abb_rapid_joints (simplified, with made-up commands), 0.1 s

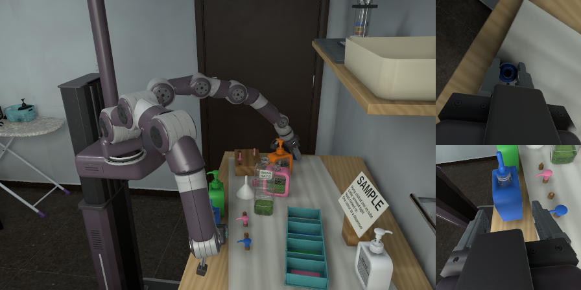R joints 41 63 21 81 -144 -73 10, 340 -266 110, -13 86 -49, 99 15 0, 80. L joints 26 86 8 39 1 20 -2, 637 470 27, 42 20 -89, 43 -90 0, 30. Torso joints 843. Base. Camera 518 -1069 742, -16 90 -40, 99 17 -3
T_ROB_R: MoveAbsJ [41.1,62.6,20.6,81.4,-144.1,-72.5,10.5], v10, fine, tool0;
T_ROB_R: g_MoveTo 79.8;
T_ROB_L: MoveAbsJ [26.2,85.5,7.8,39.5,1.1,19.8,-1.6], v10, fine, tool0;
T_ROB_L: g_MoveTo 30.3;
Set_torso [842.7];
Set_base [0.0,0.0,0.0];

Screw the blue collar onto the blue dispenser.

T_ROB_R: MoveAbsJ [41.1,62.7,20.6,81.3,-144.1,-72.6,10.5], v10, fine, tool0;
T_ROB_L: MoveAbsJ [26.2,85.7,7.7,39.3,0.7,19.9,-1.3], v20, fine, tool0;
T_ROB_L: g_MoveTo 0.1;
